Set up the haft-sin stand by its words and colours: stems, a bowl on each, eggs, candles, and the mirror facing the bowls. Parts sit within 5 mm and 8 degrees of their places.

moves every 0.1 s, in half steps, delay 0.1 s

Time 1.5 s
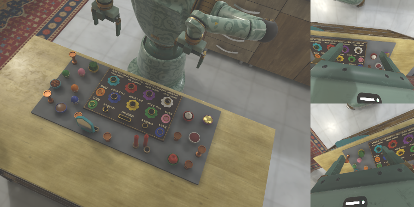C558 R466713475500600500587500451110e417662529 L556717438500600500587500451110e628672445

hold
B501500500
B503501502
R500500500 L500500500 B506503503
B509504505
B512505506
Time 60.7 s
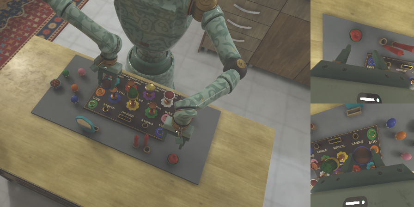C558 R472738414489596474407500538050e420660462 L544748345491597478407500537065e597696411

R520510508 L509548466493500501500
R509510505 L500528487
R501506503 L499510497497500501500
R499502502
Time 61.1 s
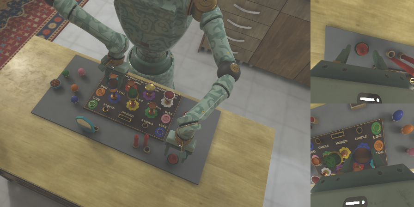C558 R476740415490596474407500538049e422662461 L545756339490596475407500537065e595699411

hold
hold
hold
R498504499 L499510502
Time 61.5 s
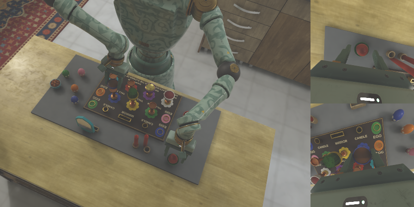C558 R476740415490596474407500538049e422662461 L545756339490596475407500537065e595699411

R498512499 L498522504
R498518499 L499534502
R500516500 L500538500
R502516501 L499532502
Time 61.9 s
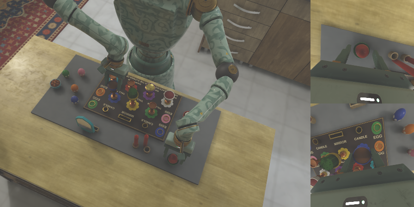C558 R476743415490596474407500538049e422664461 L545763339490596475407500537065e593702412

R502516501 L501524503
R499510502 L500512500
hold
L499498502
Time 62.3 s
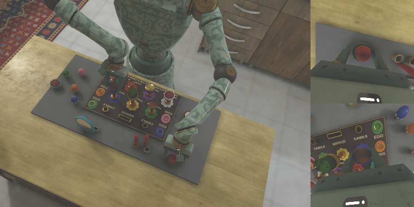C558 R476746415490596474407500538050e422666460 L545766339490596474407500537065e592704412

R502500501
R502500501500500500515 L501498503500500500483
hold
hold
hold
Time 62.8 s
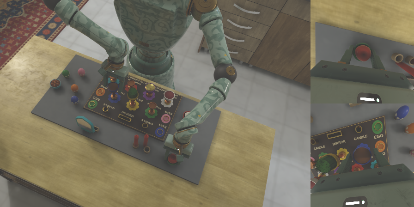C558 R476746415490596474407500538064e422666460 L545766339490596474407500537049e593704412

R499496502 L500498500
R499476502 L499488502
R497452501 L497474505
R489432503 L492462525e522478500
R475424505 L483458545
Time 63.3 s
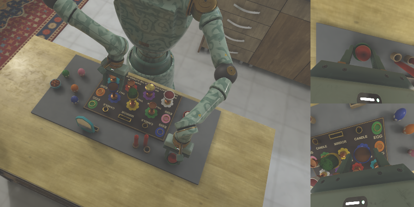C558 R475739415490596474407500538064e421660462 L544763340490596475407500537050e595702412

R450446510 L474460563
R423474514 L468460574
R405504518 L467464580501500498500
R397522521 L466464582
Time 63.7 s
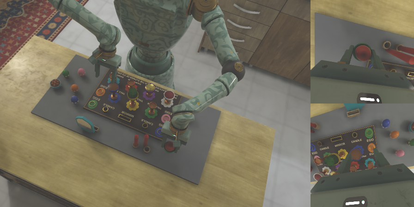C558 R463730417490596474407501538064e409657472 L539755353490596474407500537050e602698414

R394530521 L466464582
R394532521e442516560 L466464582
R395532520e447512563 L466464582
R395532520e452518563 L467464580
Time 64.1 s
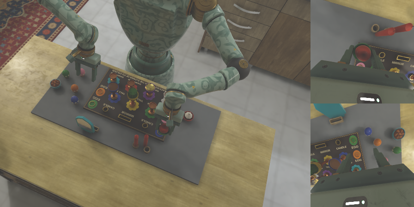C558 R441737421490596474407501538064e396660485 L532748370490596474407501537050e604695414

R395530520 L467464580
R394532521 L467466580
R397536521 L469468576
R404544520 L473476569
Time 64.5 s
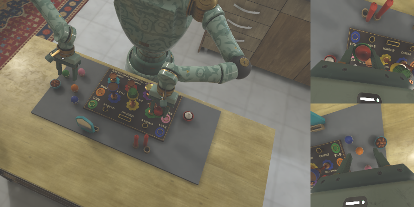C558 R418744426490596474407501538064e387666499 L526741387491596474407501537050e602691412

R430552513 L480490551
R457558509 L489504530
R482540504 L494510515
R495516502 L497508505
